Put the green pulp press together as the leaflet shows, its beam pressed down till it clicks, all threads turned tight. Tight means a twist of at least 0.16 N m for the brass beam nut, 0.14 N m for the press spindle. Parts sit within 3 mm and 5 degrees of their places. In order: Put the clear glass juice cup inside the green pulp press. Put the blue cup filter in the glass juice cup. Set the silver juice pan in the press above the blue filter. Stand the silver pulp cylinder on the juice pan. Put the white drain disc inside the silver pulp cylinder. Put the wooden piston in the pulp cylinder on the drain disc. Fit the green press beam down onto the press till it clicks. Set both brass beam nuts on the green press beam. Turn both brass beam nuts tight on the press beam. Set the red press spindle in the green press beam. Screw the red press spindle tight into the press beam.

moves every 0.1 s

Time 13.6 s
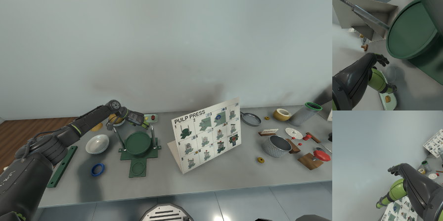C543 R606508285442519579580493560096t515488623i521606624m504606625r487607622l472604602e627573208 L459648363508594533403500524072t515497624i523410625m506410625r490460566l479461559e404589289

L499517499
L499510499e502501500
hold
hold
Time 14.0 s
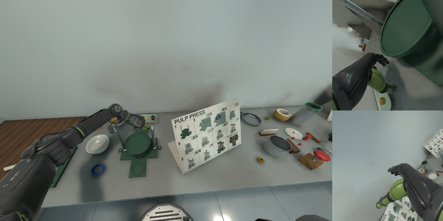C543 R606508285442519579580493560096t515488623i521606624m504606625r487607622l472604602e626573208 L459653363508594533403500524072t515497624i523410625m506410625r490460566l479461559e405591289

Lt500495500i500505500m500505500
hold
Lt500495500i500505500m500505500
Lt500495500i500505500m501505500
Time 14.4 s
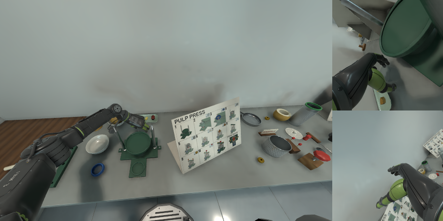C543 R606508285442519579580493560096t515488623i521606624m504606625r487607622l472604602e626573208 L459653363508594533403500524063t515492624i523414625m506415625r490460566l479461559e405591289

Lt500495500i500505500m501505500
Lt500496500i500505500m500505500
Lt500496500i500505500m500505500
Lt500496500i500505500m500505500
